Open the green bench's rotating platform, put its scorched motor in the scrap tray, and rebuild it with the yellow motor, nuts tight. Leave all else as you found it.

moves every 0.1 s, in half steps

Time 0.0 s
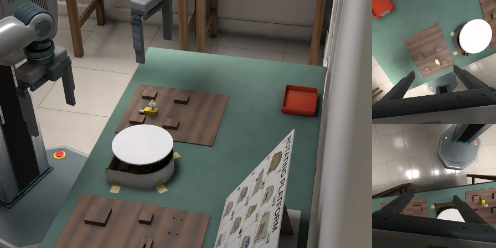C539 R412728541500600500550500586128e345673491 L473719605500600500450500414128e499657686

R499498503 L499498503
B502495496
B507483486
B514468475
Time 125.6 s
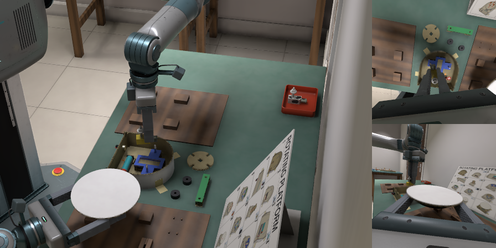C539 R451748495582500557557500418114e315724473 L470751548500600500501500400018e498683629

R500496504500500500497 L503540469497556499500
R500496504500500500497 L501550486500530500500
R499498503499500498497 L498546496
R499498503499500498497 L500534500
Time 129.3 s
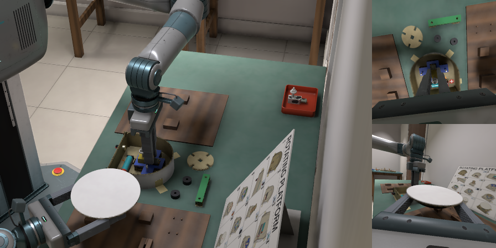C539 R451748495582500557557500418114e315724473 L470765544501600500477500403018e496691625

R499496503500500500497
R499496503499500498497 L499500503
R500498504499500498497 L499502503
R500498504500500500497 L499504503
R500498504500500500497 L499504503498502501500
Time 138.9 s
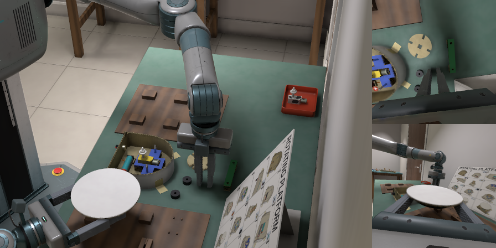C539 R451748495582500557557500418114e315725474 L506773528500600500597500477016e489695612

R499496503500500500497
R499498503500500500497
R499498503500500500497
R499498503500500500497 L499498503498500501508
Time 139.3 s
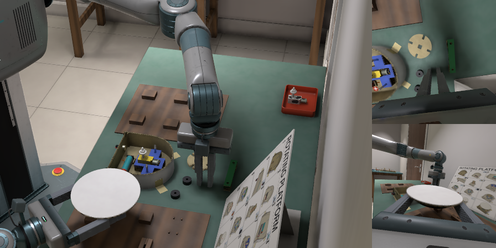C539 R451748495582500557557500418114e315724474 L506772528500600500597500477016e489695612

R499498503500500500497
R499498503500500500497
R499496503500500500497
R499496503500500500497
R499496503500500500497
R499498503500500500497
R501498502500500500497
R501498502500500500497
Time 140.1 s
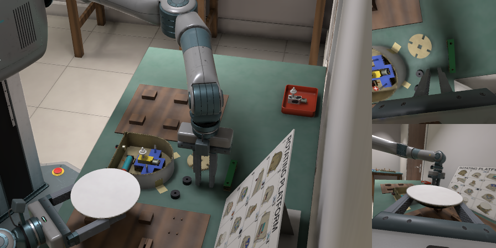C539 R451748495582500557557500418114e315724474 L506772528500600500597500477024e489695612

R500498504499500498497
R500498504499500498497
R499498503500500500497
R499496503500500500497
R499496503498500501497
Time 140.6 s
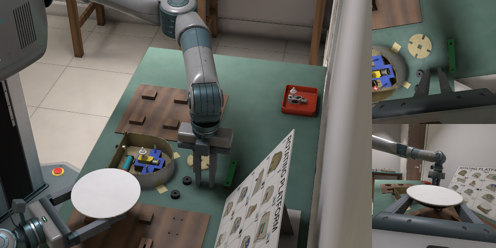C539 R451748495582500557557500418114e315725474 L506772528500600500597500477024e489695612

R499496503498500501497
R499498503500500500497 L499494503
R499498503500500500497 L499484503
R499498503500500500497 L505468509
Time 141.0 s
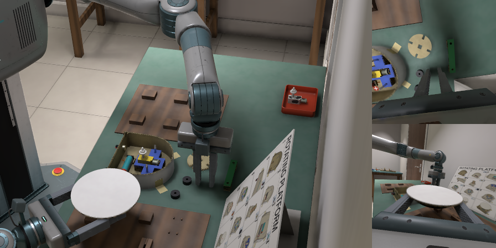C539 R451748495582500557557500418114e315725474 L506772528500600500597500477024e489695612

R499496503500500500497 L516448516
R499496503500500500497 L539438533500500500505
R500498504500500500497 L568438552
R499498503500500500497 L586452564
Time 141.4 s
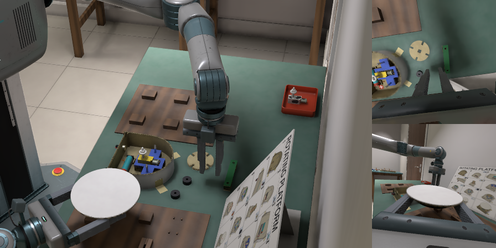C539 R451748495582500557557500418114e315724474 L511763532500600500597500477029e492690616

R500498504500500500497 L586474564
R499498503500500500497 L568492552
R499498503500500500497 L542504531
R498498501500500500497 L520508516
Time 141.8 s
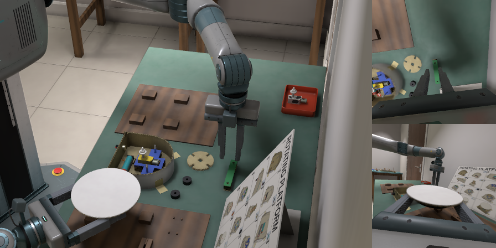C539 R451748495582500557557500418114e315725474 L523761541499600500597501477029e495689622

R498498501500500500497 L507506508
R499496503500500500497
R500496504499500498497
R500496504499500498497
